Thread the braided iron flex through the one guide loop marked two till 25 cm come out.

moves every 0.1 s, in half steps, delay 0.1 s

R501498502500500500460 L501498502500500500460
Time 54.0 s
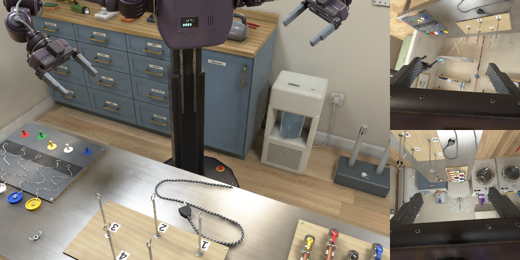C538 R419622458571560464545501589110e368583564 L569599489424557470545514412110e626587582

R501498502520518489460 L501498502521484508460
R499498502551544474460 L499500502554458521460
R499498504570558465500 L488510491558454524500
R501500504575564462460 L472524472533466515500
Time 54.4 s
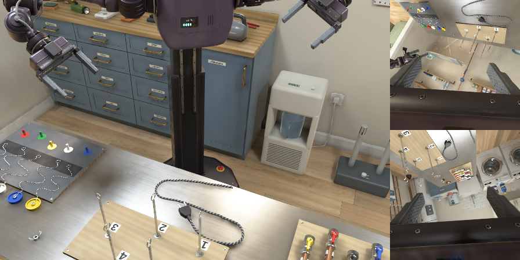C538 R419622458571561464561472574097e368584563 L569600488424557469559540429109e626587582

R501500502575564462460 L458536455521472508460
R501500502575564460464 L450542447517470507463
R499498502575564460500 L449544445516470509500
R499498504575564462500 L449544445518468509500
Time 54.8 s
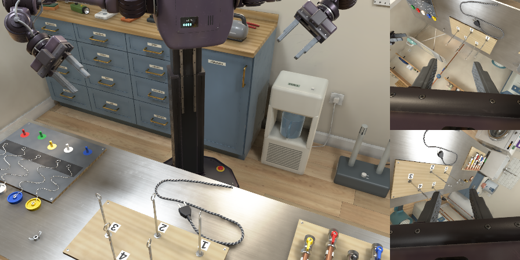C538 R419622458571560464567426509040e368587562 L559608477428558462569555453052e626589577

R514512502561550473500 L447546444518468511500
R533532501539530488500 L447546444516468511500e490508452
R551548497527520499500 L449546443516468511500e484506446
R559558497527518501500 L449544443513468512500e484510446
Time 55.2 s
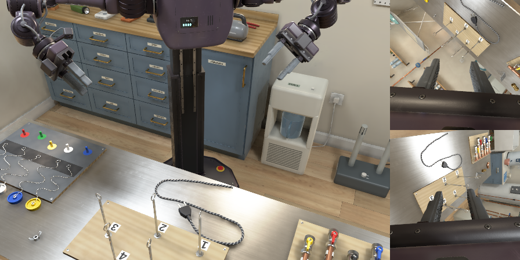C538 R423627458569563465549423458040e367590560 L547618464433558454572566479050e624591567

R563562498529518502500 L449546443513468514500
R563562498528520504500 L449546443515468514500
R563562498528522504500 L449546443515468514500
R561562498528522504500 L449544445513468514500
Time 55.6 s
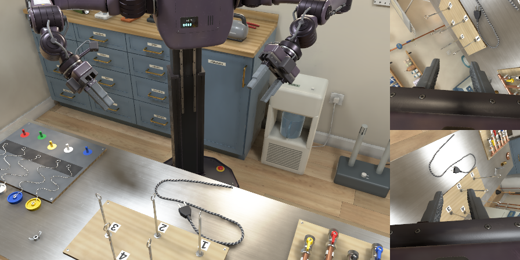C538 R437641457563572470542436436040e368593551 L536629451439558446567574504050e619594555

R561562498526522503500 L451546445512468516500
R561560498526524503500 L451546443512470516500
R563562498526524505500 L449544443512470518500
R563562498524524504500 L449544443510468517500
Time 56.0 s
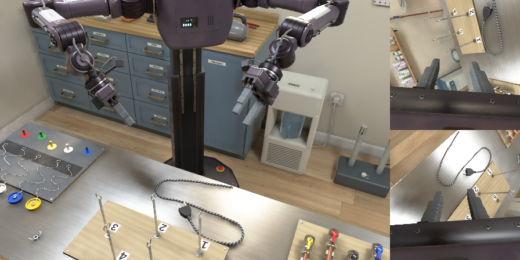C538 R450655456557579476530453417040e371599539 L524639437446557438553580527050e611600541

R563562498524524504500 L449546445510468517500
R563560498523526506500e542534431 L451544445509470519500
R563560498523526506500 L451544445509470519500
R561560498523526506500 L451544445507468519500e425532455
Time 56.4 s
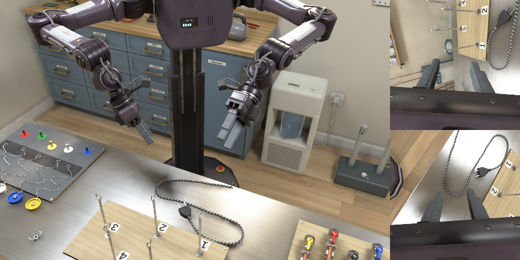C538 R464670454549585481514470406040e378607524 L513650424453555431533583544050e599608530

R560562500523528508500 L449542445507470521500
R561560498521528508500 L451542445507470521500
R563560498521526508500 L455540450505472518500
R563560498520528510500 L462532458504478516500
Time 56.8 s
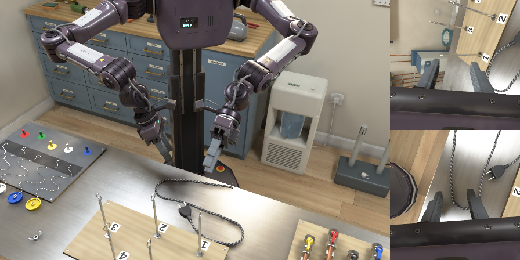C538 R478684453541590487495488401040e391615511 L501660411461553425508583555050e582615521

R556554499516526509500 L476520475501486511500
R546544500513520506500 L494508492
R531526502509514505500
R514510504
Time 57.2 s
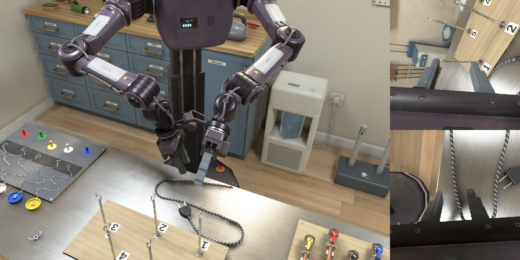C538 R489696452534594492478500402040e405622502 L497664406464552422497583556050e572619519

hold
hold
hold
hold
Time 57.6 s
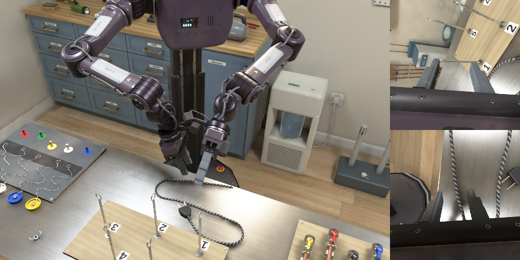C538 R489696453533594492477500403040e407623501 L497664406464552422498583556050e572619519

hold
R505496504 L505496505
hold
L503496505
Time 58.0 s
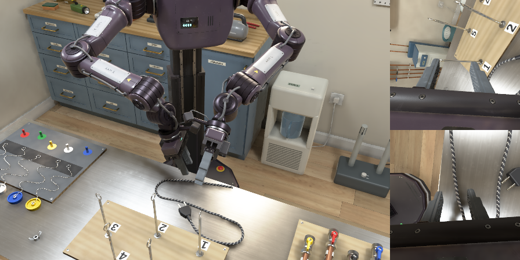C538 R490696453533594492477500403040e407623501 L497664406464552422498583556050e572619519

hold
hold
R504520501500500500484
R510542501
R513548499 L501498502
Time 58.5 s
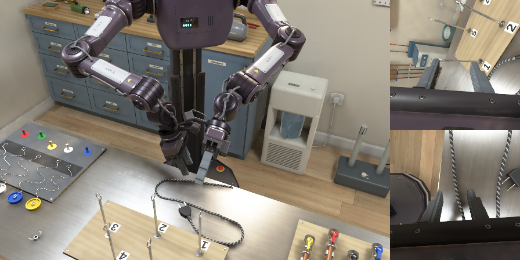C538 R490698452533594492477500403040e408623501 L497664406464552422498583556050e572619519

R513542497
R510532501
R510518503
R506508502
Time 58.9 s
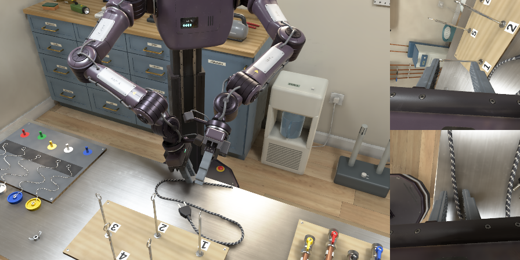C538 R493708452533594493477501403024e412627501 L497664406464552422498583556050e572619519

hold
hold
R501498504498500499476
hold
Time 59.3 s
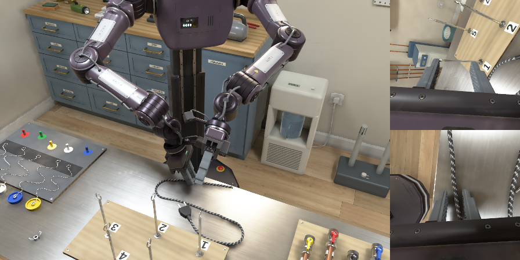C538 R493709452533594492477500403024e412628501 L497664406464552422498583556050e572619519

hold
hold
hold
hold
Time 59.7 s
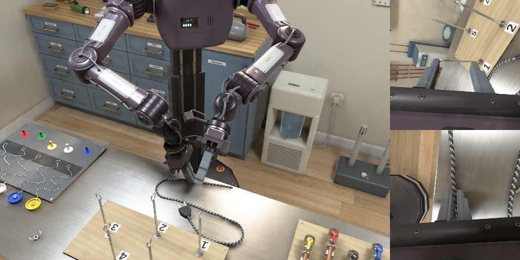C538 R493709452534594492477500403006e412628501 L497664406464552422498583556050e572619519

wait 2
R493472496498502501500e495482495
R484444489494502500500
R471428484492504500500
R456426478492506500500
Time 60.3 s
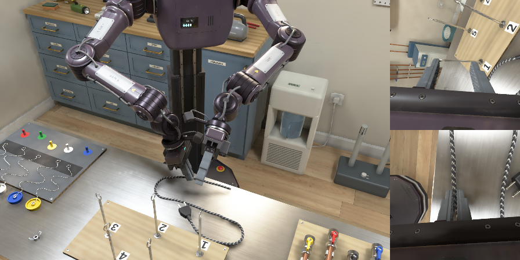C538 R491703450533594489476497403006e409625501 L497664406464552422498583556050e572619519

R440434471490506499500
R430446468489506501500
R423454464489506501500
R421458462490506499500
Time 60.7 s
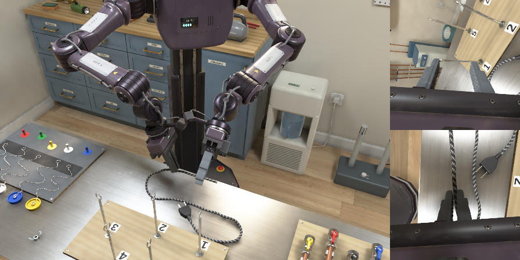C538 R478689444533593481471490405006e399618505 L497664406464552422498583556050e572619519

R419462463490506499500
R419460463487506501500
R418460465487508501500
R418460465490508499500
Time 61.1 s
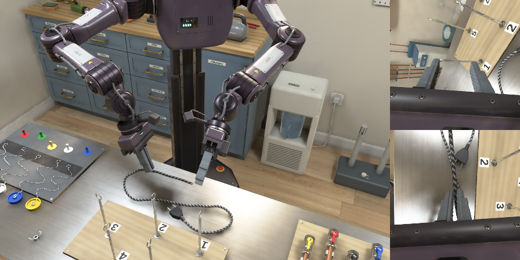C538 R460680435532590471467482407006e390613511 L497664406464552422498583556050e572619519

R419460463490506499500
R421460462490506499500e484480514
R430464454491506502500e495482503
R442470447494504500500
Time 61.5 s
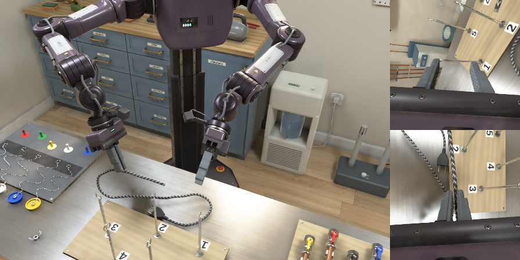C538 R442672426531588463462476411006e384609517 L497664406464552422498583556050e572619519

R472482445496502501500
R493492450498500501500
R504496472
hold
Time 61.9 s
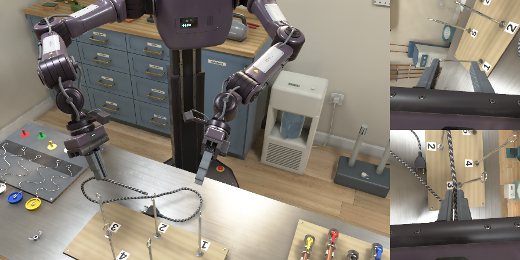C538 R434668414530586460461473412006e388608512 L497664406464552422498583556050e572619519

hold
hold
hold
hold
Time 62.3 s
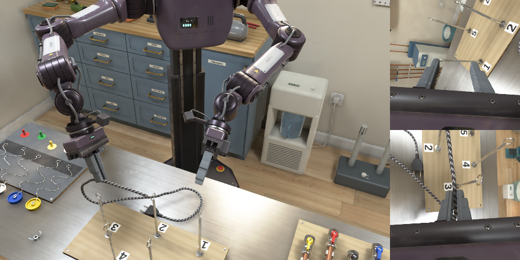C538 R434667413530586459461472412006e388608511 L497663406464552422498583556050e572619519

hold
R511494499
R519490497
R526492495
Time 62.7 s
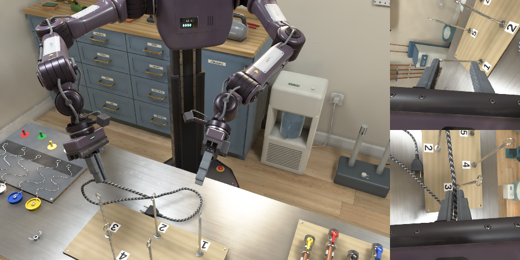C538 R434667412530586459461472412006e389608511 L497664406464552422498583556050e572619519

R529496491
R534498491
R536500489
R538500483500494500500
